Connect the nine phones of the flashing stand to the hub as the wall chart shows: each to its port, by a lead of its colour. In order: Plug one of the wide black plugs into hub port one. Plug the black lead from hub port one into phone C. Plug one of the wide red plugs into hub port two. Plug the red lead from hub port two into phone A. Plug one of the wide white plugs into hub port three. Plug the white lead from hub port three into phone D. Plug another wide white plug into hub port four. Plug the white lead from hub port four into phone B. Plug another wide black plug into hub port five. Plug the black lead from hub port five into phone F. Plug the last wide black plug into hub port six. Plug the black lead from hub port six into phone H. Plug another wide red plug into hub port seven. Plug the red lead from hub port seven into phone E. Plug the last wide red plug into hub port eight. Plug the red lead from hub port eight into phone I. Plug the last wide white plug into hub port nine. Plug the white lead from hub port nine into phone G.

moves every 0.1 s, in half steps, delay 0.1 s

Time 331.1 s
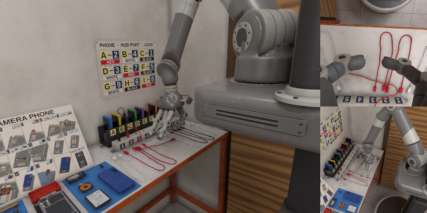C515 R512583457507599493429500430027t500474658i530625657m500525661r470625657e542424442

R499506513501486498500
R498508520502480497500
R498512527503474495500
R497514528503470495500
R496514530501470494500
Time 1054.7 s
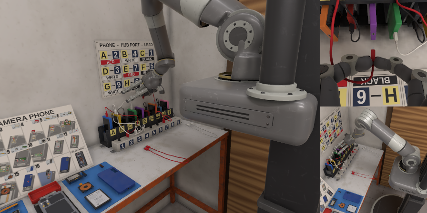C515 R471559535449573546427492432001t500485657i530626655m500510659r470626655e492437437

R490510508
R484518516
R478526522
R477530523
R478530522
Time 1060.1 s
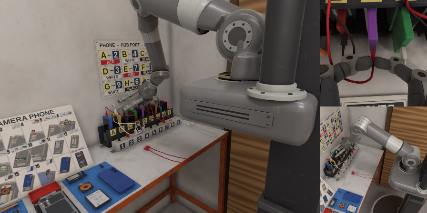C515 R463573542449572547427492432001t500485657i530626655m500510659r470626655e488451444

R500512500e495512501
R500512500e498510503
Re498508503
hold
R499512502
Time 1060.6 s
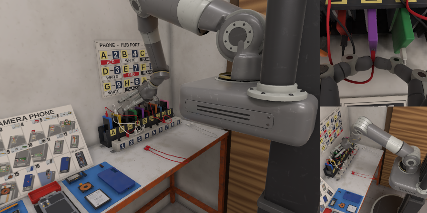C515 R463574542449572547427492432001t500486656i530626655m500510659r470626655e488451443

hold
hold
R500514500
R500516500
R500518500
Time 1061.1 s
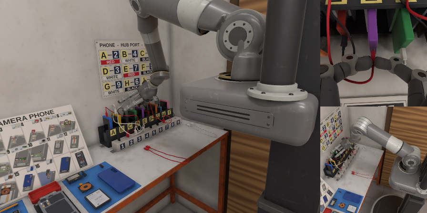C515 R463574542449572547427492432001t500486656i530626655m500510659r470626655e488452443

R499518502
hold
hold
R500518500
R500520500
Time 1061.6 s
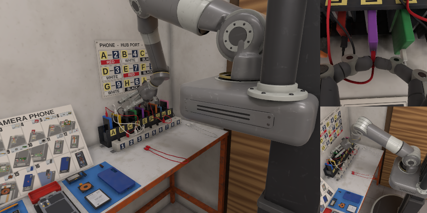C515 R463574542449572547427492432002t500486656i530626655m500511659r470626655e488452444

hold
R499518502
hold
hold
R499520502
R499522502
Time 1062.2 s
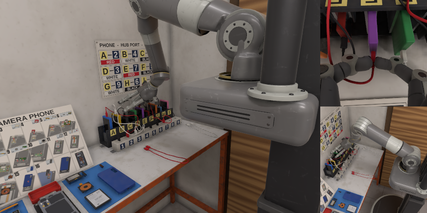C515 R463575542449572547427492432002t500486656i530626655m500511659r470626655e488452444

hold
R500520500
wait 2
R500510500t500492503i500498502m500509502r500499502
R500502500t500491503m500511502
R500502500t500490503m500512502
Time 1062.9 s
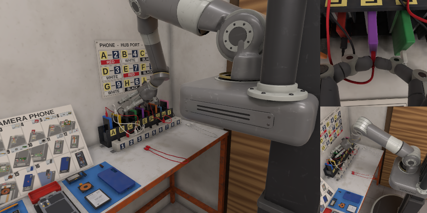C515 R463575542449572547427492432002t500485656i530626655m500511659r470626655e488452444

Rt500494501m500507501
Rt500499500m500501500
Rm500499500
Rt500502500m500498500
Rm500498500
R500498500t500499500m500500501
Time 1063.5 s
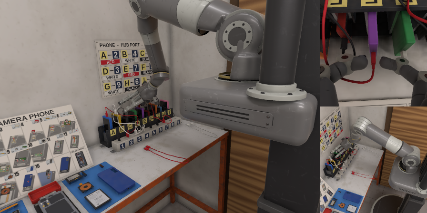C515 R463575542449572547427492432018t500478658i530624657m500520660r470624658e488452444

R504496498t500499500m500501500
R509496493m500501500
R514492488
R520486482
R527478474
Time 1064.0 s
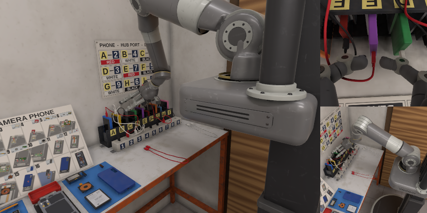C515 R466574540449572547427492432019t500478658i530624657m500520660r470624658e488450443

R536476468
R536474468e509468485
R532478470e508472486
R523484477e510480492
R517488487e508486495
